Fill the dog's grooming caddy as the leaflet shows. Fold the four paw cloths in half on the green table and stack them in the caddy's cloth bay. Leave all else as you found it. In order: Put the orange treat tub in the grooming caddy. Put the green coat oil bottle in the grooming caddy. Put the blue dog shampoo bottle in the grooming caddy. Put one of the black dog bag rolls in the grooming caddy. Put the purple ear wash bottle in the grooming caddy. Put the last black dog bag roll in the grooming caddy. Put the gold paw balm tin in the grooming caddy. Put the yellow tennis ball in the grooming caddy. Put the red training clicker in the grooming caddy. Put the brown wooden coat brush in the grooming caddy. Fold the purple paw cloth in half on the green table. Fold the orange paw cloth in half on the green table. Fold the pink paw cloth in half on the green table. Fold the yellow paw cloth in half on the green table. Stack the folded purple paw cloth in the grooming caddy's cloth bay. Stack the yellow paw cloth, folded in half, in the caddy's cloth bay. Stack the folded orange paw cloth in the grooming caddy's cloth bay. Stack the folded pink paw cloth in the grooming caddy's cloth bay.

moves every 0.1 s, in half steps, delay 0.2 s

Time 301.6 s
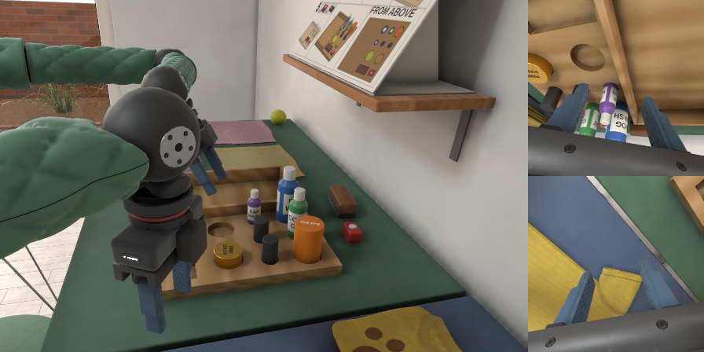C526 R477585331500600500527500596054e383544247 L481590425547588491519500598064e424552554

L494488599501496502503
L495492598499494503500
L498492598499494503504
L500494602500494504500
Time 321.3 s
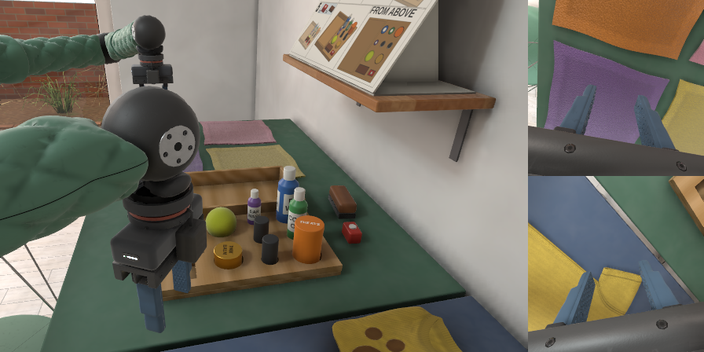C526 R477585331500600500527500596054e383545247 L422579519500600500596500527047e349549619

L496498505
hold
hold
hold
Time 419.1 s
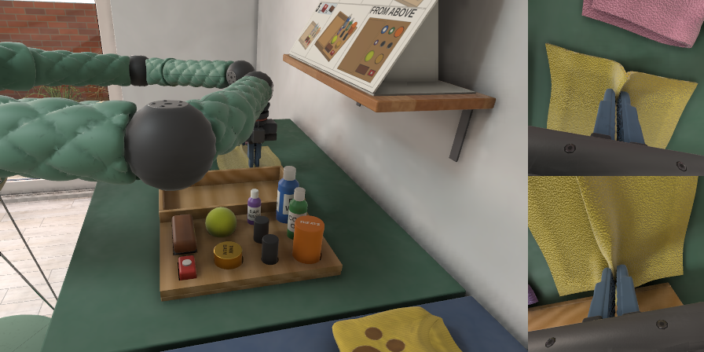C526 R497605483500600500597500526005e470541359 L485606526500600500596500526004e383564600

R470460493 L469460491
R469458491 L469458491
R468460490 L469458491
R469460491 L469460491e496482505
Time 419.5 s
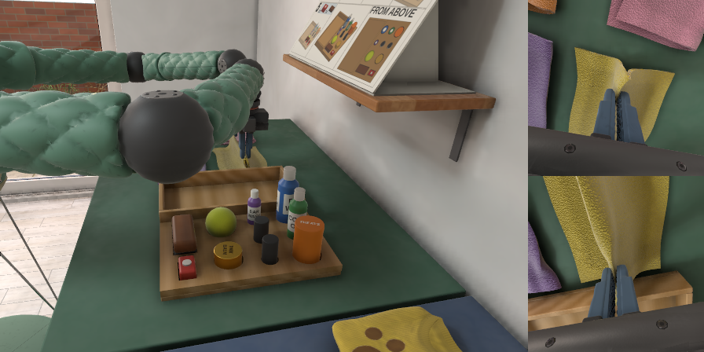C526 R491599482500600500597500526005e470539357 L479599525500600500596500526004e381562602

R469460491 L469460491e494482506
R470460493 L469460491
R469462491 L469460491
R469462491 L470462493
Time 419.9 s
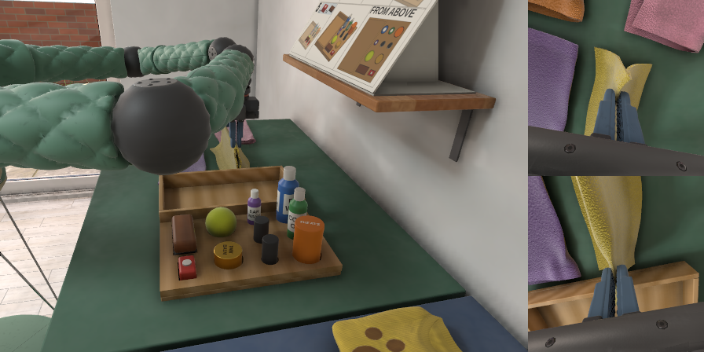C526 R484590481500600500597500526005e469534355 L472590524500600500596500526004e377557604

R472466494 L474466493
R480472494 L480472494
R485482495 L487480494
R491488496 L491488496
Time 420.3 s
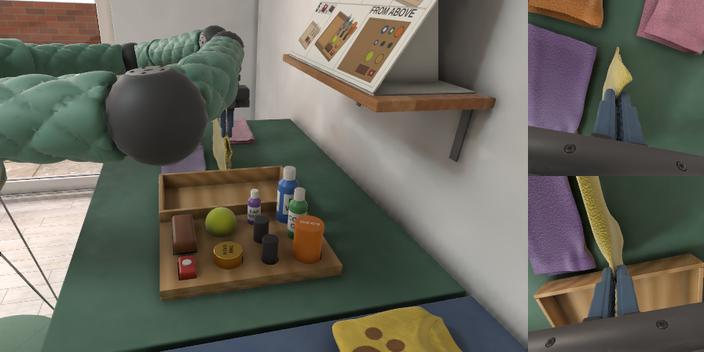C526 R479583480500600500597500526005e468531354 L467584523500600500596500526004e376555606

R496496498 L495496496
R498502497 L496502498
R498510497e502506511 L498510497
R498516497 L499516498
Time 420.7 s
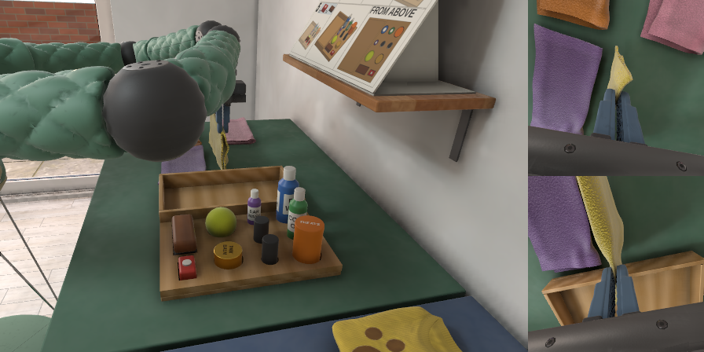C526 R477581480499600500597501526005e468530353 L465582522500600500596500526004e375554606

R499524498 L499524498
R502530499 L502528499
R508530502 L510528501
R518524503 L521522503
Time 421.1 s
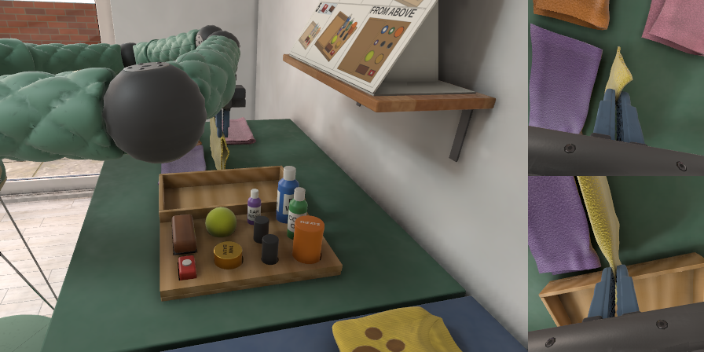C526 R477585479499600500597501526005e468531353 L465585522500600500596500526004e375556606

R527514505 L528512506
R530510507 L530508507
R533508507 L532506506
R532508506 L532508506
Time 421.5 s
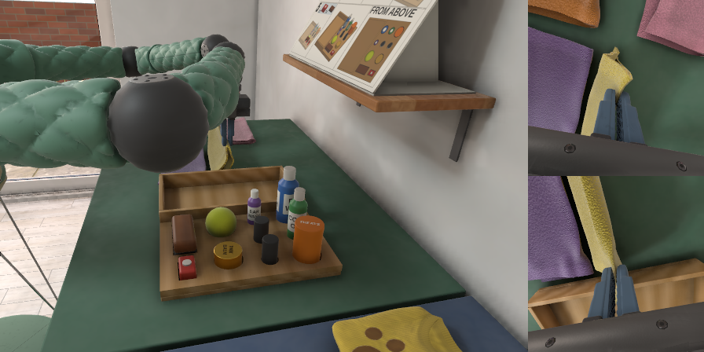C526 R482591481499600500597501526005e469534355 L470591524500600500596500526004e377558605

R533508507 L533510507
R533510507 L531512509
R530512507 L530512507
R530514507 L530512507e524506482
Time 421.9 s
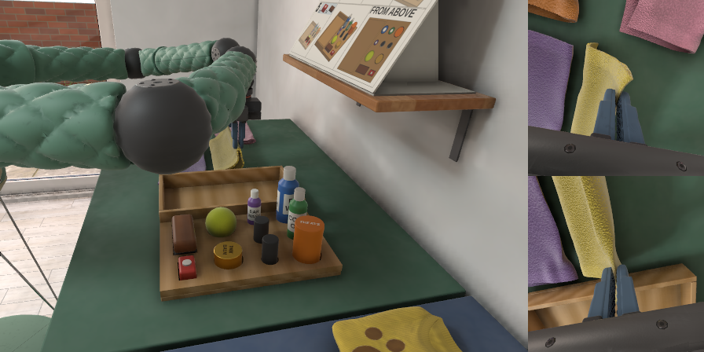C526 R488593482499600500597501526005e469536357 L476593525500600500596500526004e379559603

R530514507 L529514505e524506482
R530516507 L530514507e523508483
R528520506 L528518506e523512483
R527520505 L528518506
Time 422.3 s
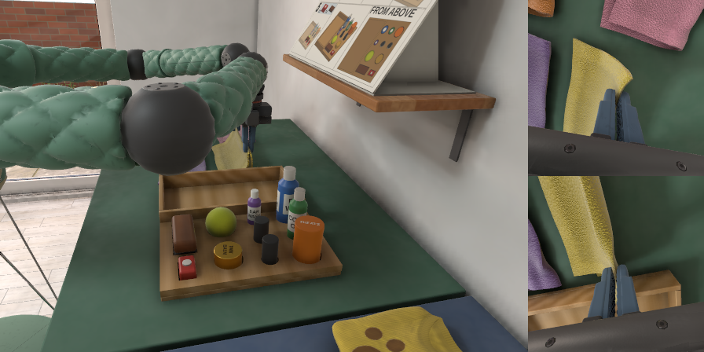C526 R496597484499600500597501526005e470538361 L484597527500600500596500526004e383560600

R527520505 L525520506
R525520506 L525520506
R523522507 L524524504
R522524505 L522524505
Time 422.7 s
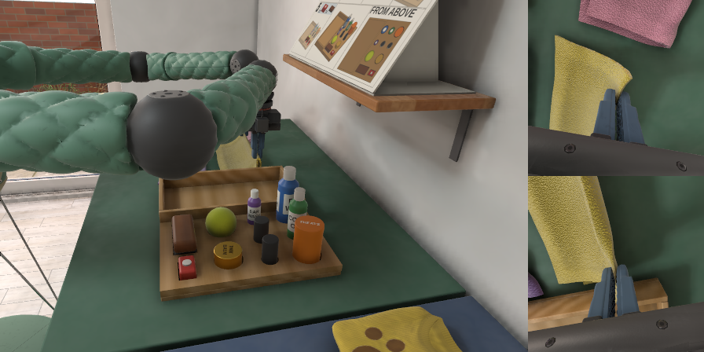C526 R501601486499600500597501526005e470540362 L489601529500600500596500526004e385561599

R521526503 L521524503
R520528502 L519526504
R515524502 L514522500
R510518501 L510518501
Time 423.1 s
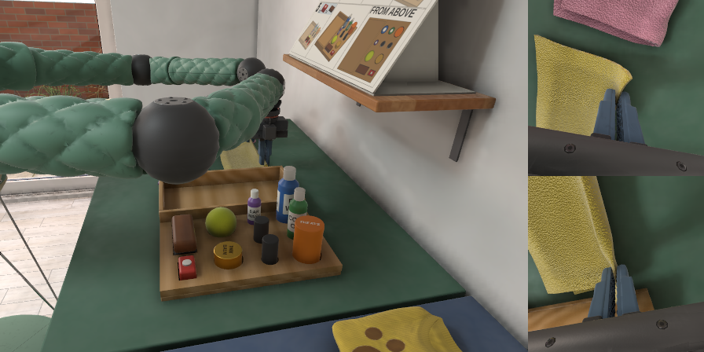C526 R506607487499600500597501526005e470543365 L494607530500600500596500526004e387564596

R506510501 L507510500
R502506499 L502506499
R501502497 L501500497
hold
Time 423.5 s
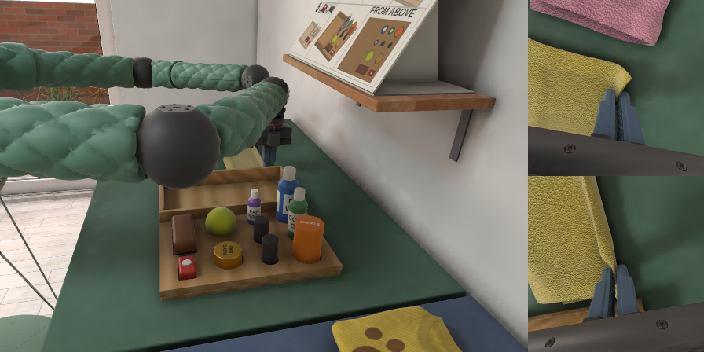C526 R509611488499600500597501526005e471546367 L497611531500600500596500526004e389566595

hold
R499500498
R499500498499500498512 L499498498500500500512
R504498500 L503496501
R510494501500500500523 L508494502502500499517
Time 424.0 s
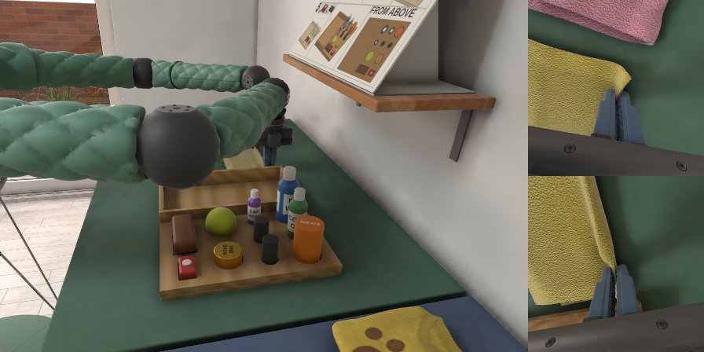C526 R509612488499600500597501526005e471546367 L497612531500600500596500526011e389566595

R513492501 L513490501
R510488501 L512488500
R506480498 L507480500
R502472499 L502474499
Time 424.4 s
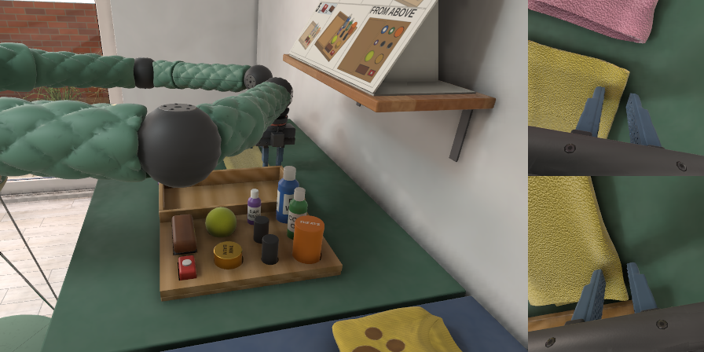C526 R512611488499600500597501526028e471546368 L500611531500600501597500526028e390565594

L499478498
R499490498
hold
hold
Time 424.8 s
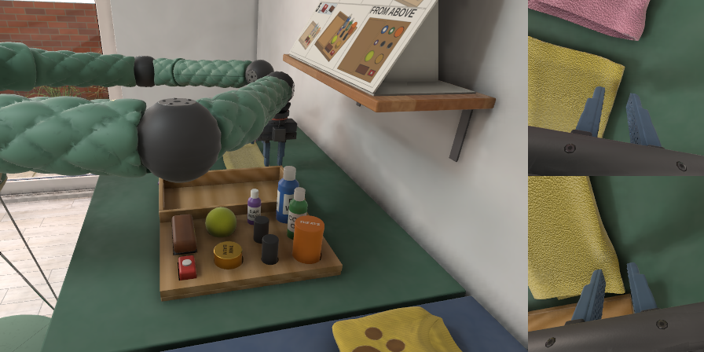C526 R512608489499600500597501526028e471544369 L500607531500600501596500526028e391564594

R491494496 L492496495
R481492493 L482492495
R469490489e498498497 L470490490e493502504
R453490485500500500505 L455490486500500500505e488498510
